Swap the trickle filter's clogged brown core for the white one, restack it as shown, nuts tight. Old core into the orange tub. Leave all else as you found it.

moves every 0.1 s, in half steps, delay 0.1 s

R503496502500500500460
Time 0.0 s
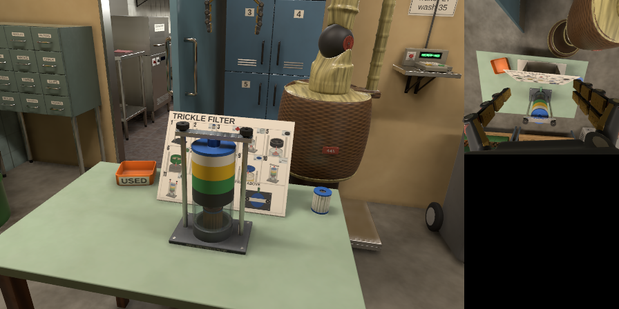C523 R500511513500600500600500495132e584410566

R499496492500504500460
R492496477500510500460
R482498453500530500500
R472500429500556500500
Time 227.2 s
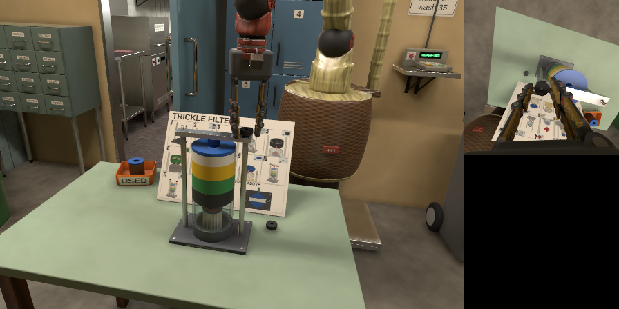C523 R510559435500600500403500477040e559439513

R500496503500390500500
R502496504500390500500
R502496504501390498500
R500496503501390498500
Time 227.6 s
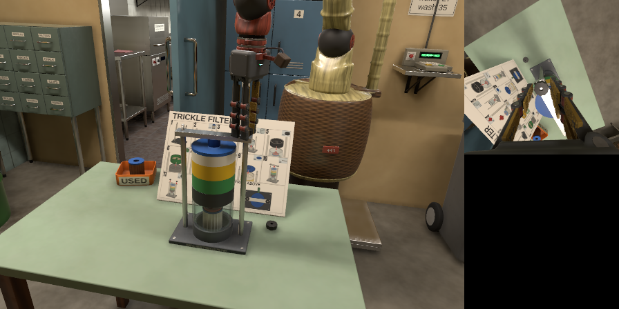C523 R510559435499600500452500413040e559439513

R500496503500390500500
R500496503500390500500
R502496501500390500500
R502496501500390500500
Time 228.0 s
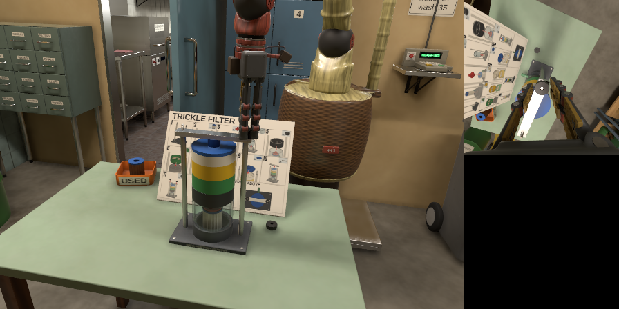C523 R510559435500600500532500405040e559439513

R502498501500390500500
R502496501500390500500
R502496501500390500500
R502496501500390500500
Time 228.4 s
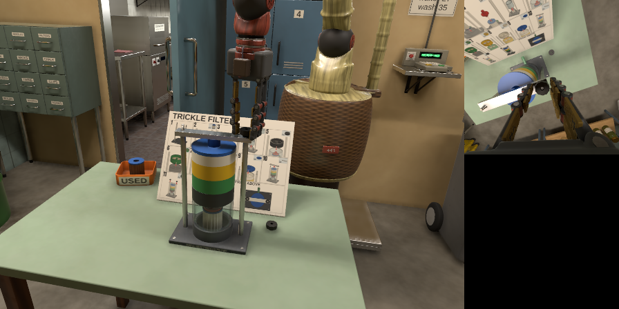C523 R510559435500600500592500461040e559439513

R503496502500390500500
R503496502500390500500
R503496502500390500500
R502496501500390500500
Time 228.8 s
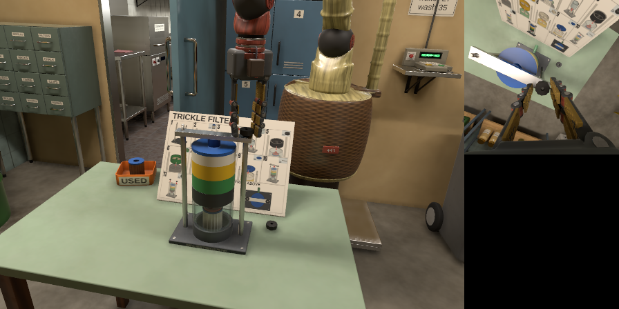C523 R510559435500600500591500542040e559439513

R502496501500390500500
R503498502500392500500
R503498502500392500500
R503496502500392500500
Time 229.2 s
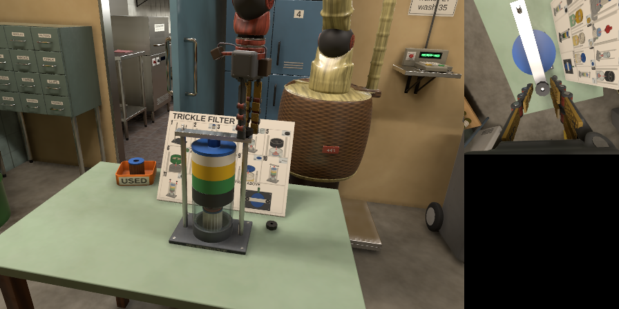C523 R510559435500600500531500595040e559439513

R503494502500406500500
R503496502500426500500
R503496502500458500500
R503496502500486500500
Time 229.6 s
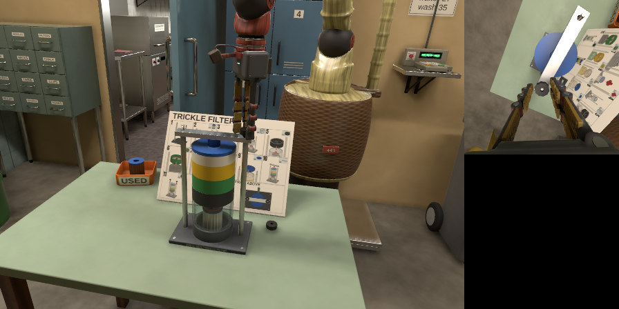C523 R510559435500600500462500592040e559439513

hold
hold
R503496502500502500480
hold
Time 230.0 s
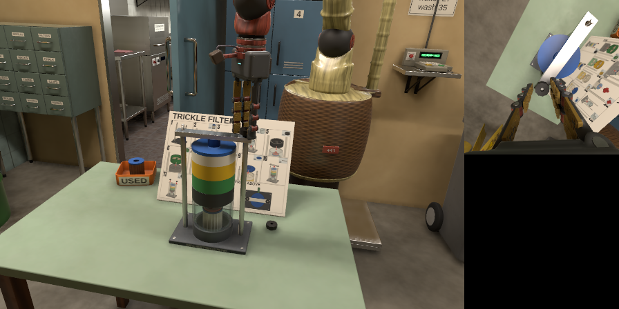C523 R510559435500600500456500590040e559439513

R502496501499502502500
R500496503499508502500
R502496504500532500500
R503496500500560500500
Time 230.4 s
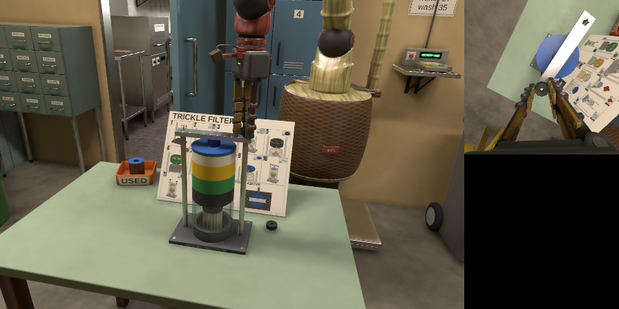C523 R510559435500600500462500592029e559439513

R503496500500584500500
R503496500499602502500
R503496500499610502500
R503496500499610502500
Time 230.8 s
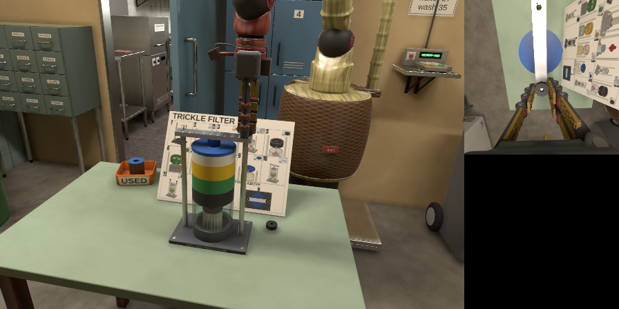C523 R510559435500600500527500596028e559439513

R501496498499610502500
R501496498499610502500
R501496498499610502500
R501496498499610502500
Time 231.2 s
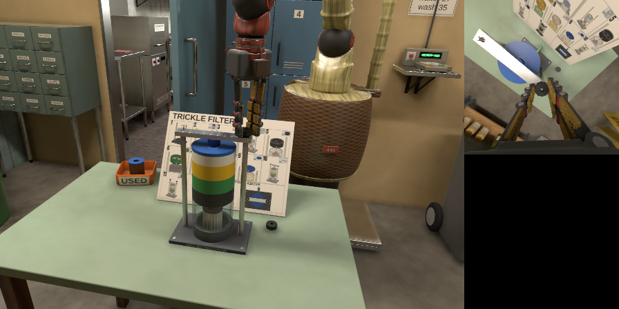C523 R510559436500600501589500546028e559439513

R500496497499612502500
R500496497499610502500
R500496497499606502500
R498496499500600503500
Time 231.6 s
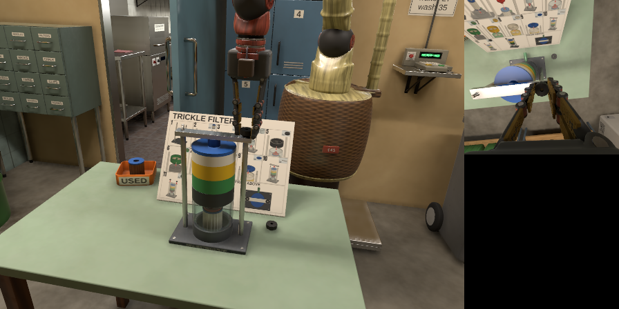C523 R510559436501600500594499466028e558439513

R498496499500588503500
R498496499500578503500
R498496499500572503500
R497496500500572503500
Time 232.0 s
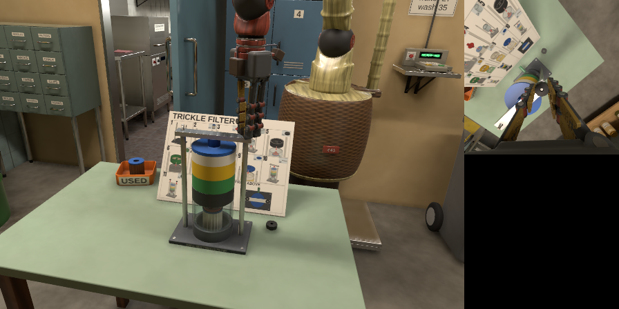C523 R511559435501600500555499417028e558439513

R497496500500572503500
R497496500500572503500
R497496500500564503500
R496496502500550503500
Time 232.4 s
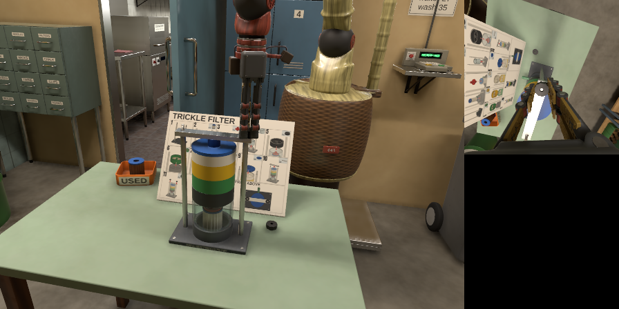C523 R511559435501600500508500400028e559439513

R496496502499530502500
R496496502499516502500
hold
hold
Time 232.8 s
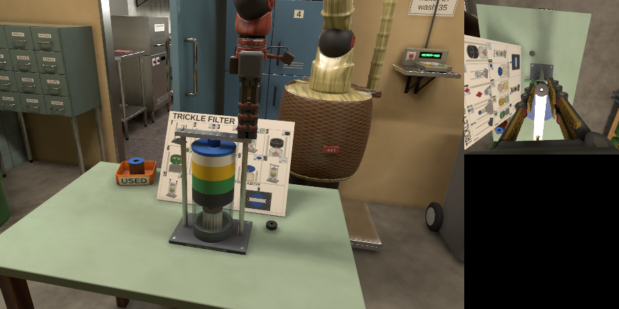C523 R511559435500600500493500400028e559439513

R496494502499506502522
hold
hold
hold
hold
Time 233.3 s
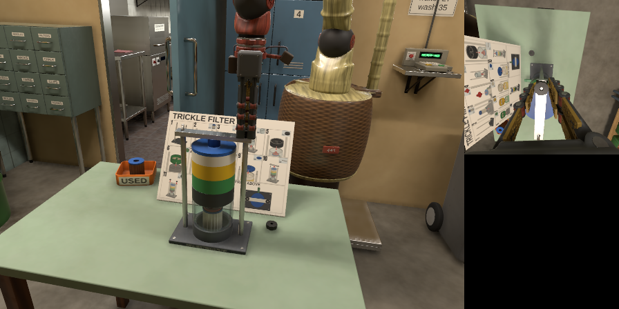C523 R510559435500600500491500400037e559439513

R503494502
R503488502
R503480502
R505466503500496500500
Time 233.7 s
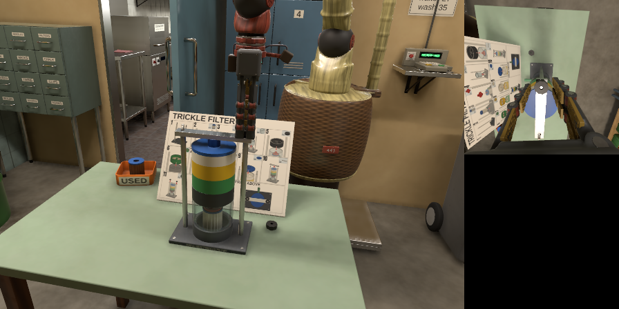C523 R510558435500600500490500400051e559438514

R511456508500490500500
R537466521500474500500
R565488533502458501500
R577520540502448501500
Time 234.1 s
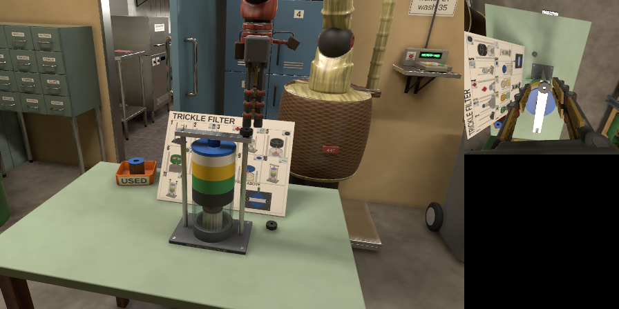C523 R515552438500600499505499400051e562434517

R576550539500442500500
R560580533501438498500
R541594522501442498500
R527602514501458498500
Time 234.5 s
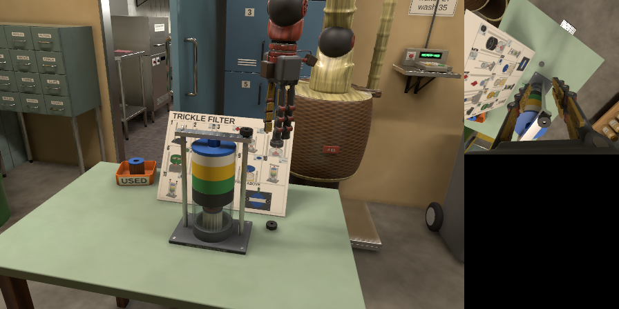C523 R530565445499600500547500412051e568432520

R518604513500478500500
R512604511498492499500
R507604507
R502604504
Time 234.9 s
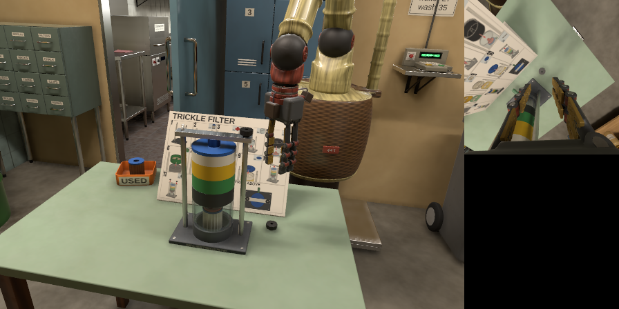C523 R533589447500600501560500420051e565441512

R502606504
R502606504
R502600501
R502582501
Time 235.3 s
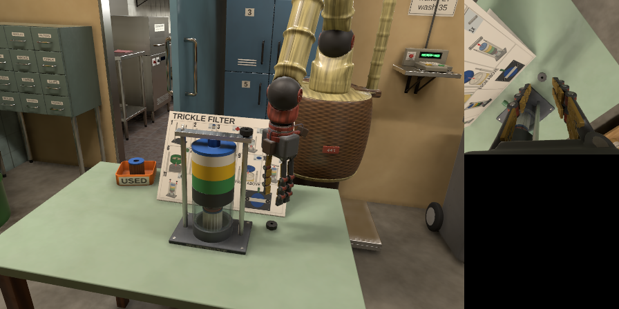C523 R533613447501600501560500420051e560456502

R500562503
R500536503
R500518503499500502500
R500504500
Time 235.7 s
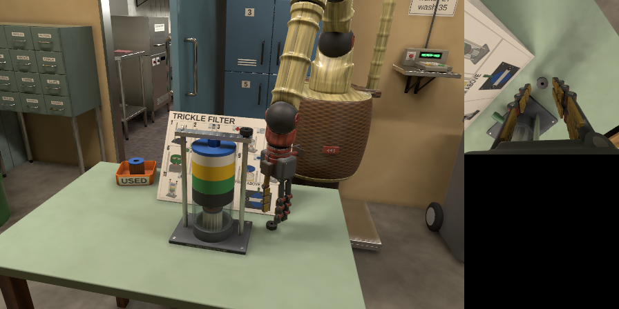C523 R533626447500600500560500420051e557467496

hold
hold
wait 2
R503508500
R503520500
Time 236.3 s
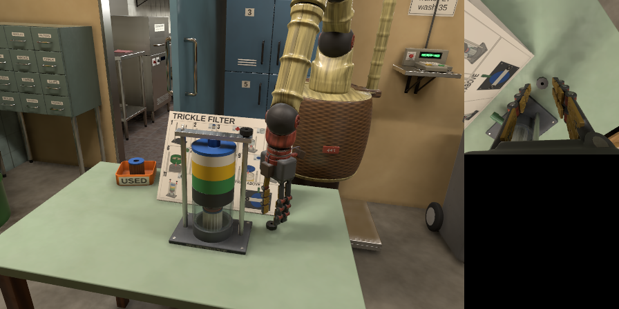C523 R533626447500600500560500420051e557468496

R504532501
R503534500
R502526501
R500512503
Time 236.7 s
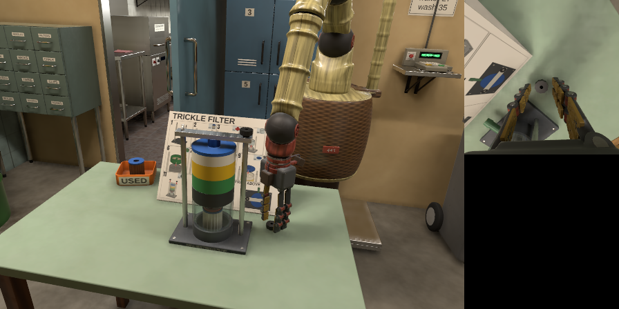C523 R533633446500600501560500420051e556473493

hold
R503498502
hold
hold
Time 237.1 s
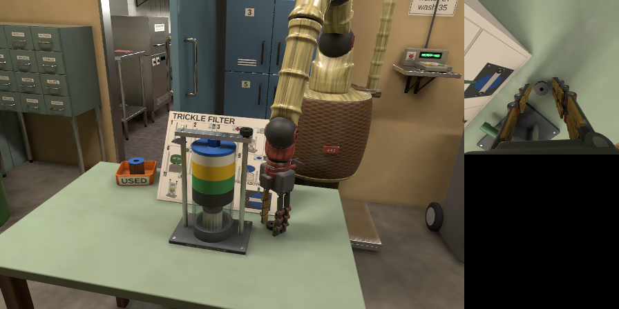C523 R533635446500600500560500420051e556475492

R502496501500500500469
hold
hold
hold
hold
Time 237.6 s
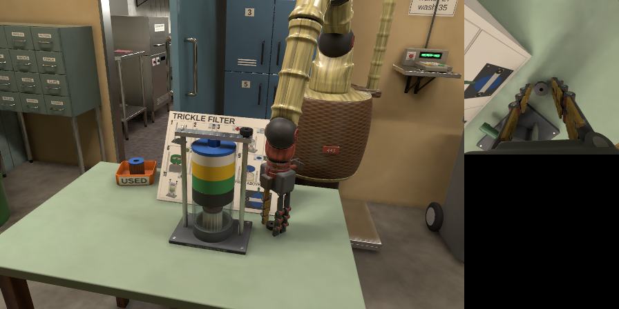C523 R533635446500600500560500420044e556475492

hold
hold
hold
hold
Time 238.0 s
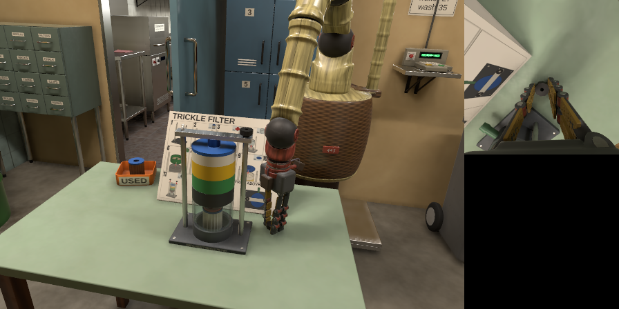C523 R533635446500600500560500420030e556475492

hold
hold
R502490501
R502482501
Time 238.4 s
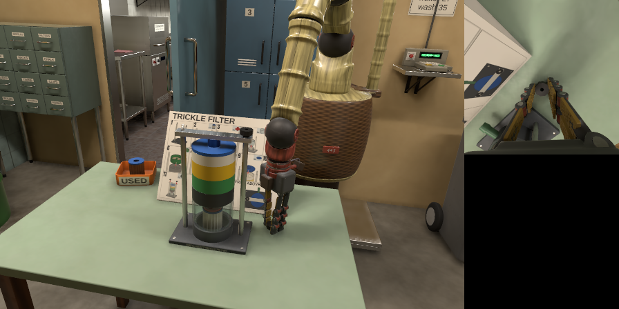C523 R533635446500600500560500420029e556475492

R502476501
R500474503
R500482503
R502492501
